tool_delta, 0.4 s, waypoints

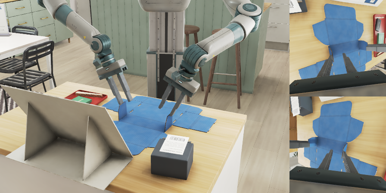R -95 588 1314, 37 90 -22, -79 43 44, 42. L 79 588 1218, -37 90 21, -79 -43 44, 43. Base. Camera 674, -1 40 92, 100 2 0

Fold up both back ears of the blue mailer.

R501492556509499500492 L501509557490500500492 B500500500
